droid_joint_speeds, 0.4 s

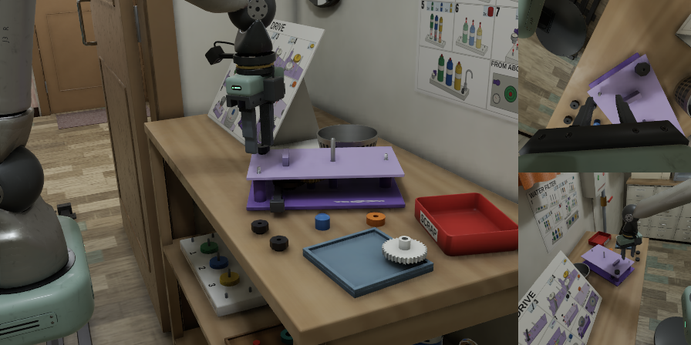R joints 25 7 18 112 -3 61 48, 451 -58 915, 0 0 -100, 81 59 0, 40. Torso joints 354. Base. Camera 128 -935 1214, 32 88 -35, 93 -36 -5

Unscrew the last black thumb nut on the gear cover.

[-0.36, 0.09, -0.07, -0.17, -0.02, 0.08, 2.16, 0.64, 0.000, 0.000, 0.000, 0.000]
